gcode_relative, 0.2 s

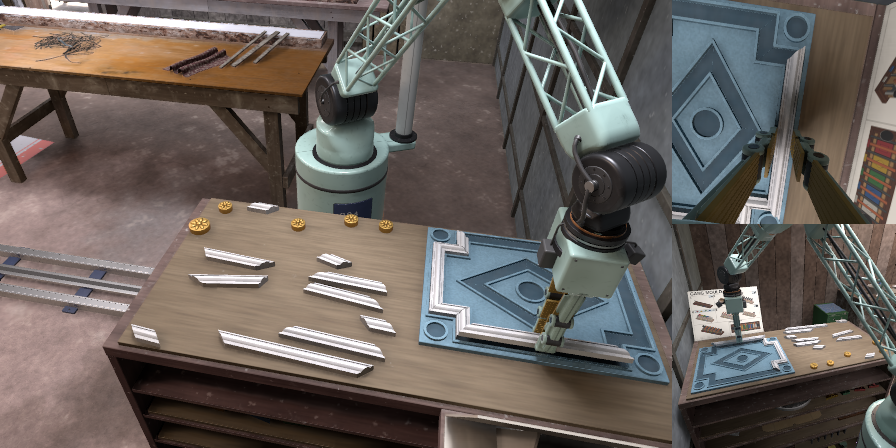R 839 142 71, 0 0 -100, 90 -44 0, 24. Base. Camera 1277 -378 786, -74 21 -64, 26 96 1

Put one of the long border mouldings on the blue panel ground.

G91 G1 X-0.9 Y-0.2 Z-5.3 A0.0 B0.0 C0.0 S15.2
